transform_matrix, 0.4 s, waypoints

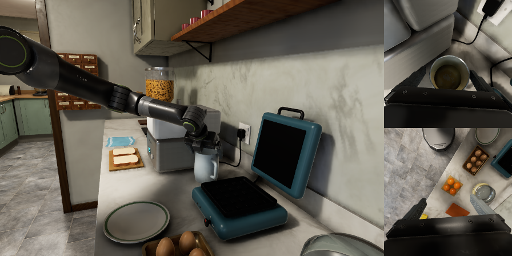R 615 95 481, 0 0 -100, 0 100 0, 110. L 345 755 113, -8 63 -77, 99 12 0, 110. Camera 708 31 405, -50 84 -23, 86 51 2
right matrix: -1.000 -0.001 -0.003 0.615 -0.001 1.000 -0.003 0.095 0.003 -0.003 -1.000 0.481; gripper: 0.110
left matrix: -0.087 0.993 -0.077 0.345 0.764 0.117 0.635 0.755 0.639 -0.004 -0.769 0.113; gripper: 0.110

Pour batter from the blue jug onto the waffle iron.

right matrix: -1.000 -0.001 -0.003 0.615 -0.001 1.000 -0.003 0.094 0.003 -0.003 -1.000 0.481
left matrix: -0.088 0.993 -0.075 0.345 0.763 0.116 0.636 0.760 0.641 -0.001 -0.768 0.090; gripper: 0.071
